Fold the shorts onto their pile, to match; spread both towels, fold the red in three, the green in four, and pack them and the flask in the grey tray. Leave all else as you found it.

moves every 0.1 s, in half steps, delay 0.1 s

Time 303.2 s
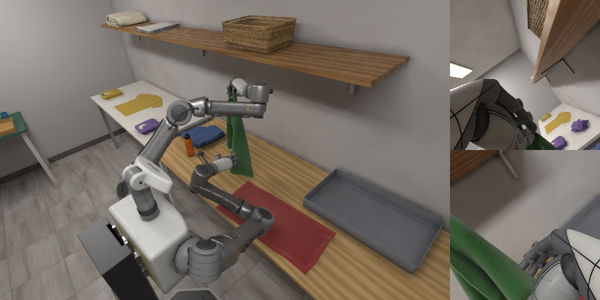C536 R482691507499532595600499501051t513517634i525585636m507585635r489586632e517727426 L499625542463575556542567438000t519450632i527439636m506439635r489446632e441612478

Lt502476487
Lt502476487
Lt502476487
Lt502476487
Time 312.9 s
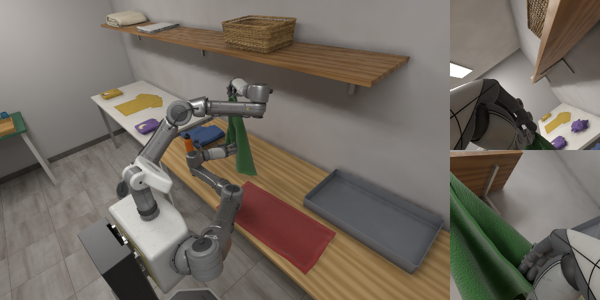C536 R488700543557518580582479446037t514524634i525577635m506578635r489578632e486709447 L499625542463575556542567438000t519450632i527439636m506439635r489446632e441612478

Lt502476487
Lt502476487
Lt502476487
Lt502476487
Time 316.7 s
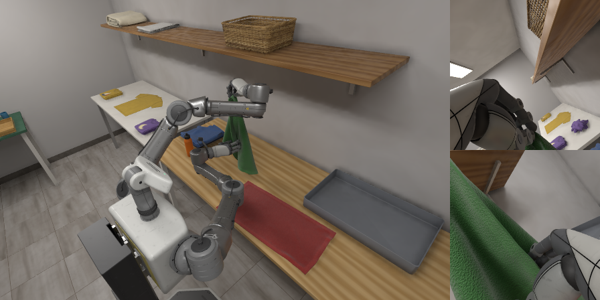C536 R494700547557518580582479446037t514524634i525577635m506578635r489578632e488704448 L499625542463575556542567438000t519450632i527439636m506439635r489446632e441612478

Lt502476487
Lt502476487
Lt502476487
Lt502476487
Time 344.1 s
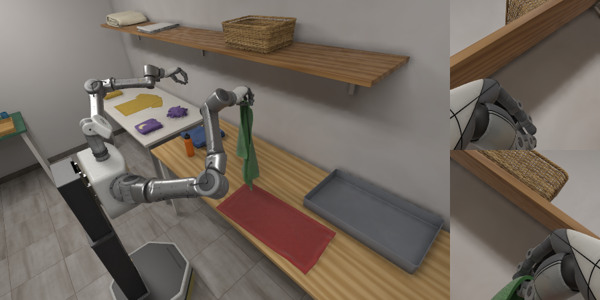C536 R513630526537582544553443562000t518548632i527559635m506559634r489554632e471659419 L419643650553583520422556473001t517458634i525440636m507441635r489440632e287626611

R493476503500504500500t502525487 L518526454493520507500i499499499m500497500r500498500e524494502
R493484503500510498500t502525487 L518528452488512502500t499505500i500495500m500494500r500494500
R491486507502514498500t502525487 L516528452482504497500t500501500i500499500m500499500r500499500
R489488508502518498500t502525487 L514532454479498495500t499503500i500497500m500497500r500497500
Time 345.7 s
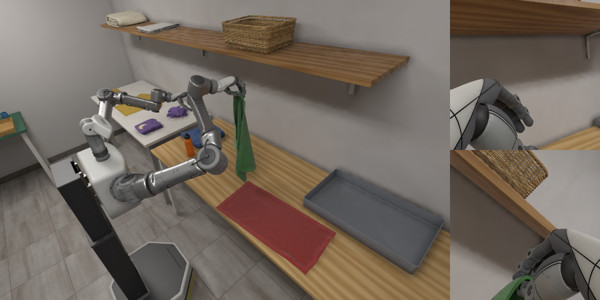C536 R506621534556580522574439529000t518548632i527560635m507559635r489554632e472649443 L432670609563572473427545448028t515472635i525427636m507427635r489426632e293648623

R486496510500522498500t503525487 L513528447475494492500t500501500i500499500m500499500r500499500
R489496508500522498500t503525487 L511526447477494492500t500503499i500497500m500497500r500497500
R488498510500522498500t503525487 L513524445477492492500t500501500i500499500m500499500r500499500e534544516
R490498511500520500500t503525487 L513524445479488491500t500502500i500498500m500498500r500498500e542542513
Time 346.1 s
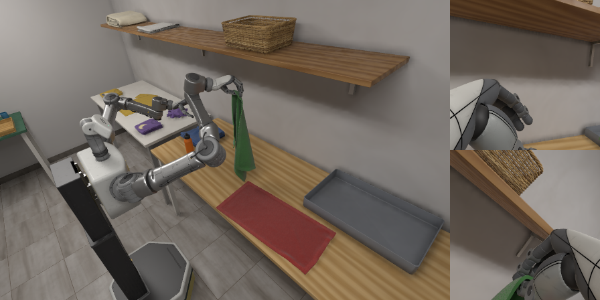C536 R504621536560579513577438517000t518548632i527560635m507559635r489554632e470645452 L435676598569563464432539438034t514474635i525424636m507424635r488424632e298658627

R491500509500520500500t503525487 L513522445481484491500t500502500e549540512
R491498507500520498500t503525487 L513522445483482493500r500498500e559544510
R489500508500520498500t503525487e486484536 L513520443483482493500i500499500m500499500e563542508
R489498508500518498500t503525487e481470527 L511520443483484493500t500501500i500499500
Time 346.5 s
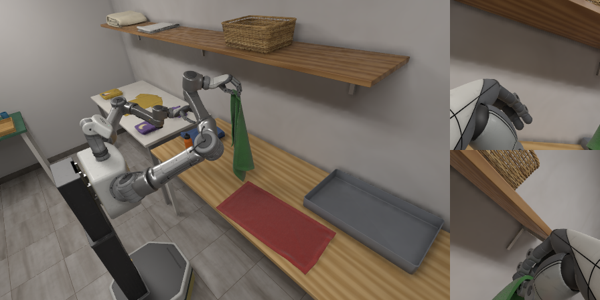C536 R502621538562578504578438505000t518548632i527560635m507559635r489554632e468643460 L438680588576553463441533426038t514477634i525422636m507422636r488421632e307666629

R489498508498518498500t503525487e475454516 L511520443483484491500t500501500i500499500m500499500
R491496507500520500500t503525487i494481492e468442511 L513520445483482491500i500499500
R491496509500520500500t503525487e462438512 L513520445483482493500t500501500i500499500m500499500r500499500e586564492
R491498509500520500500t503525487e459440516 L513518445483482493500e590580484
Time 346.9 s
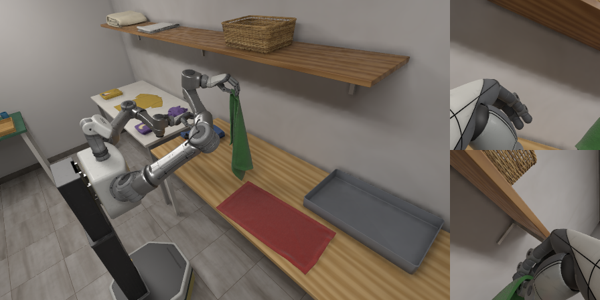C536 R500621540563578495578437495000t518548632i526560636m507559635r489554632e463634463 L441684577583544467453526416040t514477634i525421636m507421636r488421632e321674630

R491498509500518498500t503525487e456444519 L513518443481484493500t500501500i500499500m500499500e593588477
R491498507500518498500t503525487e458450524 L513516443481482493500e595588467
R491498507500518500500t503525487e457456529 L513516445483482493500t500501500m500499500r500499500e594590456
R491496507500520500500t503525487e458462534 L513514443483482491500e592590446
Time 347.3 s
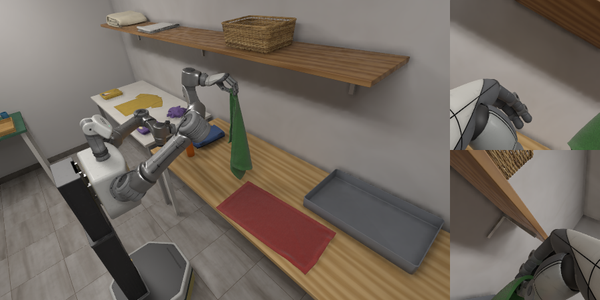C536 R499622542562577486576436484000t518548632i523561636m506559635r489554632e454622466 L444688567589536472465516408042t514478634i525420636m507420636r488420632e340690625

R491496507500520498500t503525487e457468538 L515514446483482491500t500501500i500499500e587590437
R491496509500518498500t503525487e457472540 L515514446483482493500e583586428
R491498507500516498500t503525487e461478538 L512512449485484493500e572578429
R493496503500514498500t503525487e471488532 L509508459487488494500e552558440
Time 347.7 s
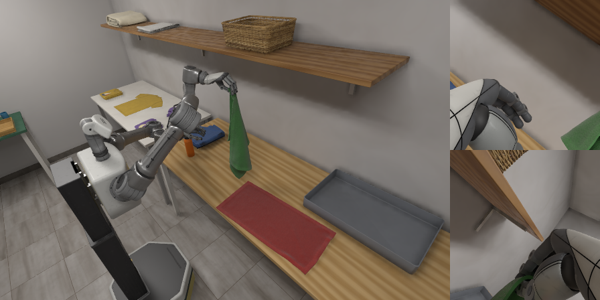C536 R498621543560577477572436474000t518548632i523561636m506559635r489554632e445614473 L447690556594528480477506403043t514479634i525419636m507419636r488419632e358708613

R494496501500510500500t503525487 L504504472491492494500e531538458
R496498501500504500500t503525487r500499500 L502500486496496497500e513518480
Rt503525487
Rt503525487
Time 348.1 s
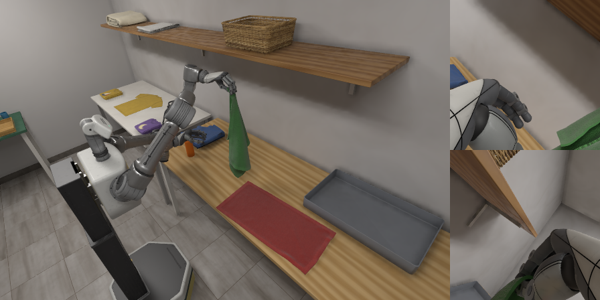C536 R497621544558577473570436469000t518548632i523561636m507559635r489554632e441612477 L449692551596524484484500401044t514479634i525419636m507419636r488419632e366717603

Rt503525487
Rt503525487
R496498497t503525487
Rt503525487 L496498499
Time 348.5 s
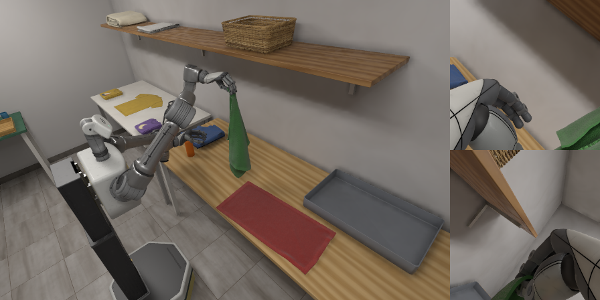C536 R497621544559577473570436469000t518548632i523561636m507559635r489553632e441612477 L449692551596524484484500401044t514479634i525419636m507419636r488419632e366717603

R494498499t503525487 L496498501
Rt503525487
R496498499t503525487
Rt503525487
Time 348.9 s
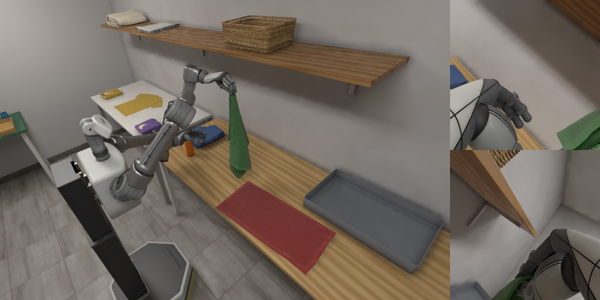C536 R497621544559577473570436469000t518548632i523561636m507559635r489553632e441612477 L449692551596524484484500401044t514479634i525419636m507419636r488419632e366717604

Rt503525487
Rt503525487
Rt503525487
Rt503525487
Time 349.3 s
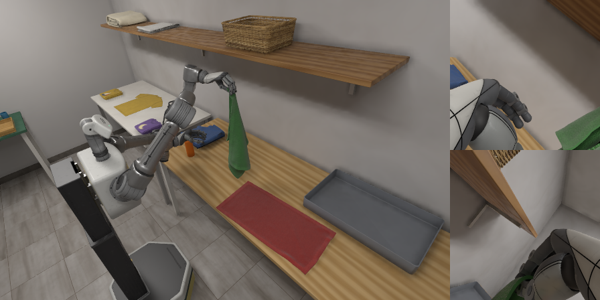C536 R497621544559577473570436469000t518548632i523561636m507559635r489553632e441612477 L449692551596524484484500401044t514479634i525419636m507419636r488419632e366717604

Rt503525487
Rt503525487
Rt503525487
Rt503525487
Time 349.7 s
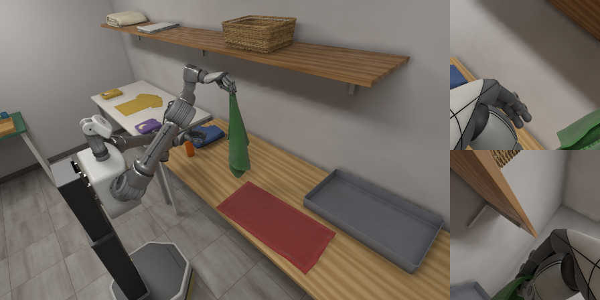C536 R497621544559577473570436469000t518548632i523561636m507559635r489553632e441612477 L449692551596524484484500401044t514479634i525419636m507419636r488419632e366717604

Rt503525487
Rt503525487
Rt503525487
Rt503525487 L500500498t500501500m500499500r500499500
Rt503525487 L506506499502496498500e504512490
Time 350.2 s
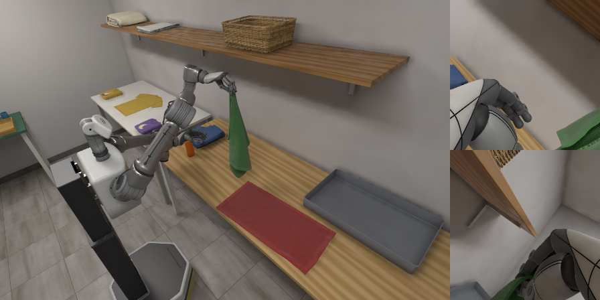C536 R497621544559577473570436469000t518548632i523561636m507559635r489553632e441612477 L449692551596524484484500401044t514479634i525419636m507419636r488419632e366717604

Rt503525487 L512512500504490499500i500499500m500499500r500499500e509524479
Rt503525487 L522518502504484499500t500502500i500498500m500498500r500498500e515538468
Rt503525487 L530522505507482497500m500499500e517542458
Rt503525487 L534524505507480497500t500502500i500498500m500498500r500498500e518544454
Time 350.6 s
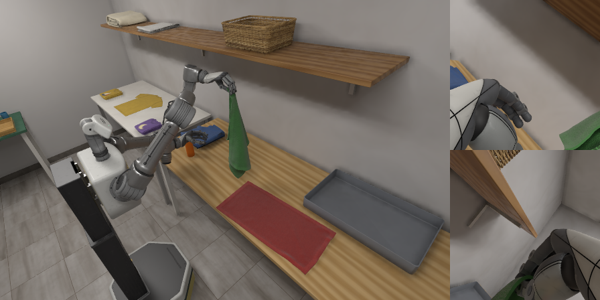C536 R497621544559576473570436469000t518548632i523561636m507559635r489553632e441612477 L451694552597524491490502401046t514480634i525418636m507418636r488418632e368721600

Rt503525487 L534524505507480497500e516542452
Rt503525487 L534522505507480497500t500502500i500498500m500498500r500498500e516540452
Rt503525487 L535522508509480497500i500499500r500499500e516536452
Rt503525487 L535518508509480497500t500502500i500498500m500498500r500498500e516532452
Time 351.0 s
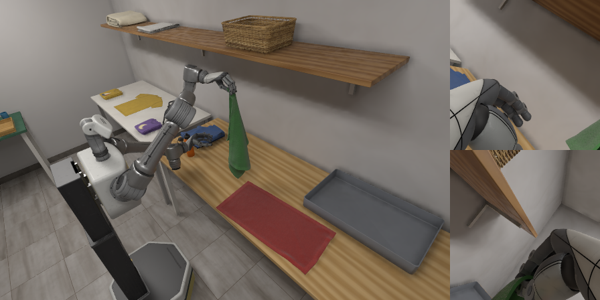C536 R497621544559577473570436469000t518548632i523561636m506559635r489553632e441612477 L459699554597522505504507400049t513482634i525416636m507416636r488416632e372729590

Rt503525487 L535516510507480497500i500499500e514528452
Rt503525487 L537516510507480497500i500499500e514526452
Rt503525487 L539518512508482499500t500501500i500499500r500499500e515520456
Rt503525487 L540516515508482499500e518508462
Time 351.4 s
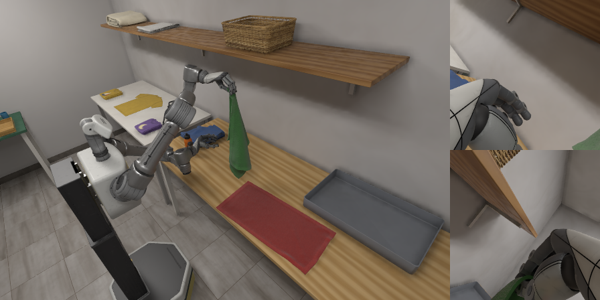C536 R497621544559577473570436469000t518548632i523561636m507559635r489553632e441612477 L467703557596520520518512402053t513484634i525415636m507414636r488414632e375735580

Rt503525487 L540512515508482499500t500501500m500499500e520502463
Rt503525487 L539510508508482499500e522496461
Rt503525487 L536508504508482499500e525496457
Rt503525487e497498506 L537500496506486499500e529486460
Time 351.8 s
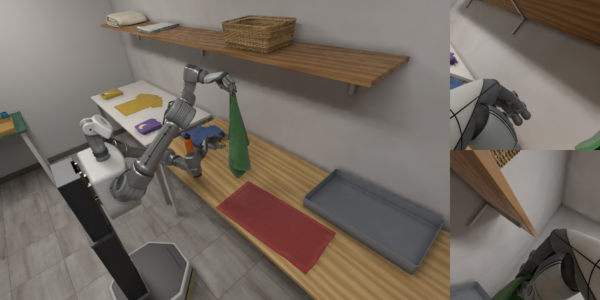C536 R497621544559577473570436469000t518548632i523561636m507559635r489553632e441612477 L476706560592519534531518406054t513484634i525414636m507413636r488413632e380736571

Rt503525487 L540496490502490498500e534470467
Rt503525487 L539490482500492498500e538454476
Rt503525487 L535486481500494500500e540448480
Rt503525487 L525476484500496502500e532448491
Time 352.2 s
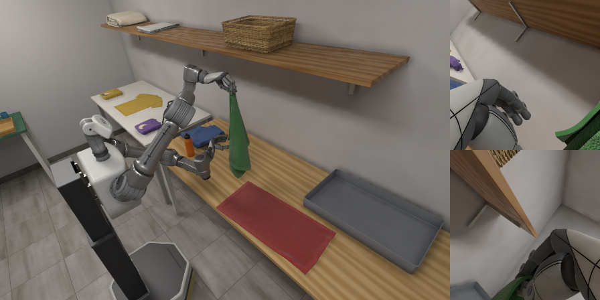C536 R497621544559577473570436469000t518548632i523561636m507559635r489553632e441612477 L484706559589517542539520410054t513484634i525414636m507413636r488413632e386730564

Rt503525487 L511466492e524450502
Rt503525487 L503456496500500500500e518452511
Rt503525487 L498450498e515460510
Rt503525487 L496450499e511470506
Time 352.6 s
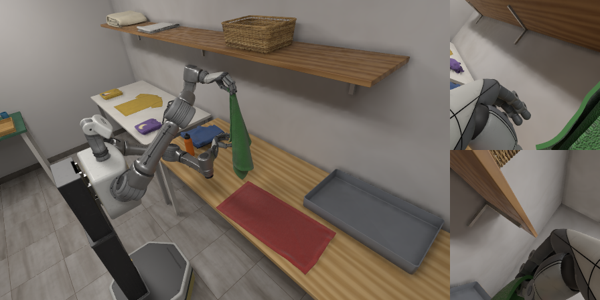C536 R497621544559577473570436469000t518548632i523561636m507559635r489553632e441611477 L489700556588517544541521411054t513485634i525414636m507413636r488413632e392720564

Rt503525487 L496454499e510476502
Rt503525487 L496462501
Rt503525487 L496474501
Rt503525487 L496484501
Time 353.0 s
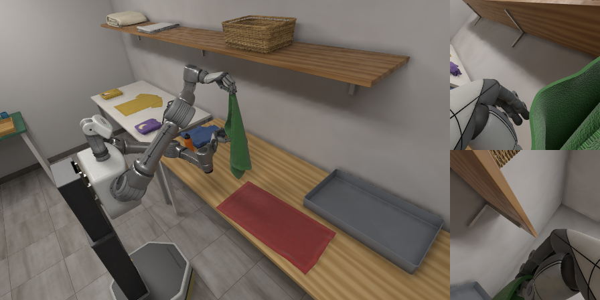C536 R497621544559577473570436469000t518548632i523561636m507559635r489553632e440612477 L488691556588517544541520411054t513485634i525414636m507413636r488413632e394715565

Rt503525487
Rt503525487
Rt503525487
Rt503525487
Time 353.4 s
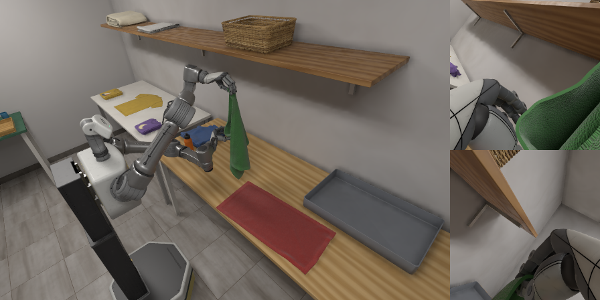C536 R497621544559577473570436469000t518548632i523561636m507559635r489553632e440612477 L488690557588517544541521411054t513485634i525414636m507413636r488413632e394714565

Rt503525487
Rt503525487 L496498501
Rt503525487
Rt503525487 L496498501
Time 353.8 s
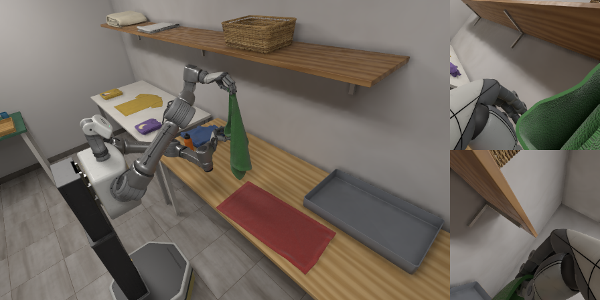C536 R497621544559577473570436469000t518548632i523561636m507559635r489553632e440612477 L488690557588517544541521411054t513485634i525414636m507413636r488413632e394714565

Rt503525487
Rt503525487
Rt503525487
Rt503525487
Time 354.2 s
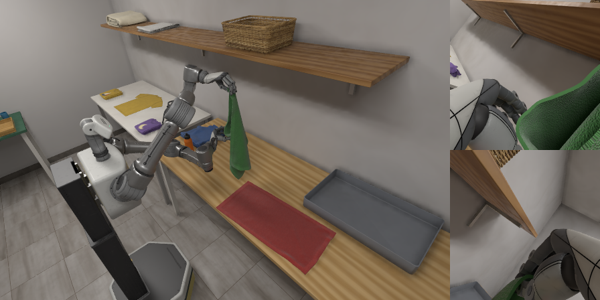C536 R497621544559577473570436469000t518548632i523561636m507559635r489553632e440612477 L488690557588517544541521411054t513485634i525414636m507413636r488413632e394714565

Rt503525487
Rt503525487
Rt503525487
Rt503525487
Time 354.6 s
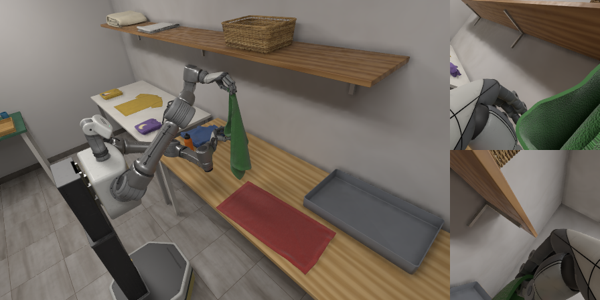C536 R497621544559577473570436469000t518548632i523561636m507559635r489553632e440612477 L488690557588517544541521411054t513485634i525414636m507413636r488413632e394714565

Rt503525487
Rt503525487
Rt503525487
Rt503525487
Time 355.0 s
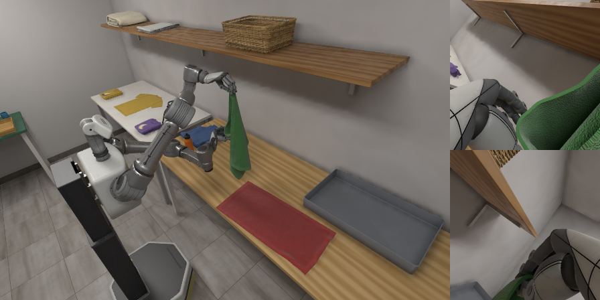C536 R497621544559577473570436469000t518548632i523561636m507559635r489553632e440612477 L488690557588517544541521411054t513485634i525414636m507413636r488413632e394714565

Rt503525487 Lt500501500i500499500r500499500
Rt503525487 L496500497t499503500i500496500m500497500r500496500
Rt503525487 L497502495t500501500i500499500m500499500r500499500
Rt503525487 L497504493t499504500i500497500m500496500r500497500e502496498
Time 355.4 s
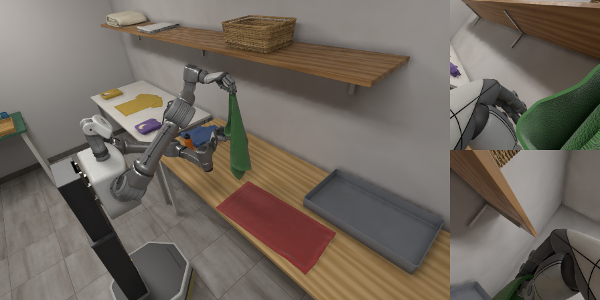C536 R497621544559577473570436469000t518548632i523561636m507559635r489553632e440612477 L488690557588517544541521411056t513485634i525413636m507413636r488412632e394714565

Rt503525487 L493504491t500501500i500499500m500499500r500499500e502494500
Rt503525487 L492504489t499504500i500496500m500496500r500496500e502496498
Rt503525487 L492504489t500501500i500499500m500499500r500499500e501502496
Rt503525487 L492502489t499504500i500496500m500496500r500496500e503498496
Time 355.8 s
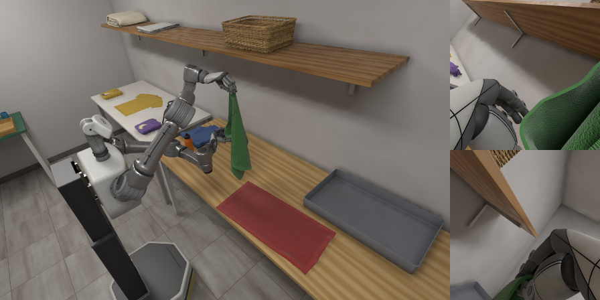C536 R497621544559577473570436469000t518548632i523561636m507559635r489553632e440612477 L488691555588517544541521411062t512488634i525410636m507410636r488409632e394714565

Rt503525487 L491502491t499507500i500494500m499494500r500494500e502494500
Rt503525487 Lt499507500i500493500m499493500r500493500e502494502
Rt503525487 L496498497
Rt503525487 L496496499
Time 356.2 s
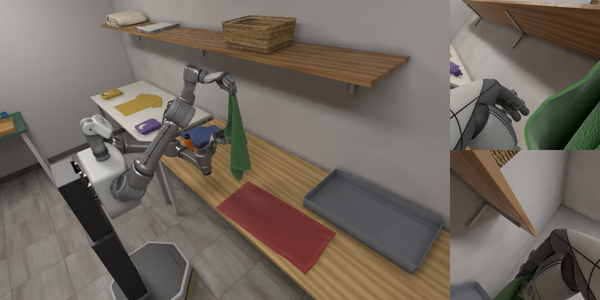C536 R497621544559577473570436469000t518548632i523561636m507559635r489553632e441612477 L487692553588517544541521411074t511494634i525404636m506403636r488403632e395713565

Rt503525487
Rt503525487
Rt503525487
Rt503525487
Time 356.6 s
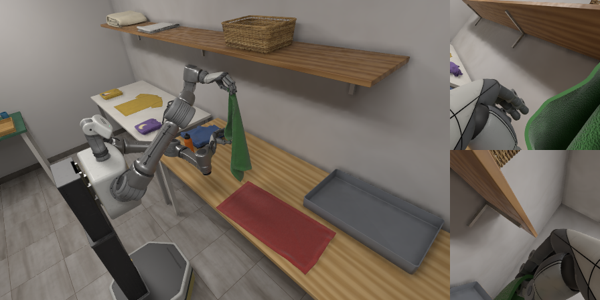C536 R497621544559577473570436469000t518548632i523561636m507559635r489553632e440612477 L487692553588517544541521411078t511496634i525402636m506402636r488401632e395713565

Rt503525487
Rt503525487
Rt503525487
Rt503525487
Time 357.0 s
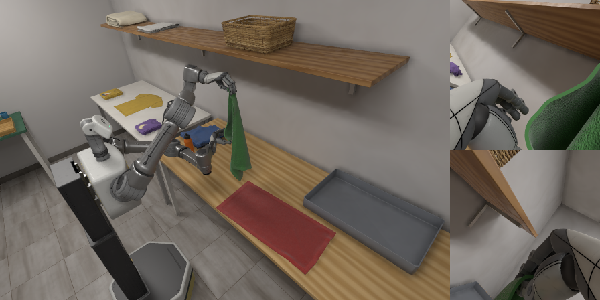C536 R497621544559577473570436469000t518548632i523561636m507559635r489553632e440612477 L487692553588517544541521411078t511496634i525402636m506402636r488401632e395713565

Rt503525487
Rt503525487
Rt503525487
Rt503525487
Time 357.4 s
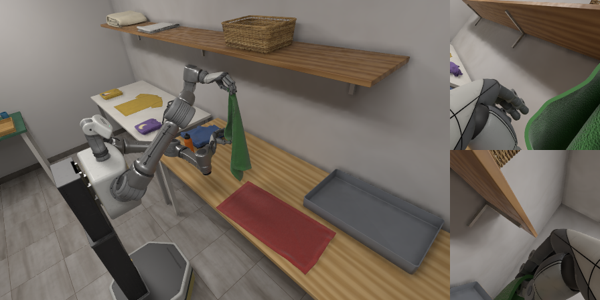C536 R497621544559577473570436469000t518548632i523561636m507559635r489553632e440612477 L487692553588517544541521411078t511496634i525402636m506402636r488401632e395713565

Rt503525487
Rt503525487
Rt503525487
Rt503525487
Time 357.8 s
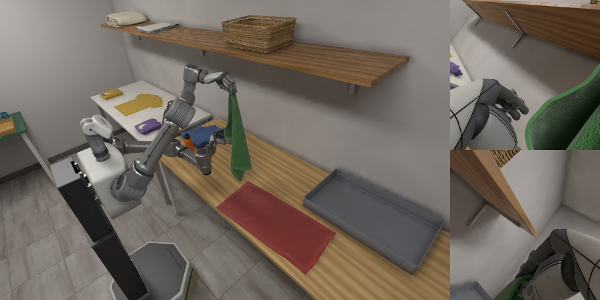C536 R497621544559577473570436469000t518548632i523561636m507559635r489553632e440612477 L487692553588517544541521411078t511496634i525402636m506402636r488401632e395713565

Rt503525487
Rt503525487 L496504499
Rt503525487 L498512498
Rt503525487 L498518498e498506498
Rt503525487 L499520496e500500500
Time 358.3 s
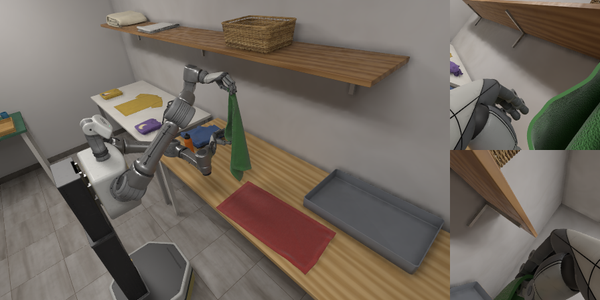C536 R497621544559577473570436469000t518548632i523561636m506559635r489553632e440612477 L487693553588517544541521411078t511496634i525402636m506402636r488401632e394713564

Rt503525487 L498522498e499498504
Rt503525487 L498520498e499498504
Rt503525487 L496512497e500498502
Rt503525487
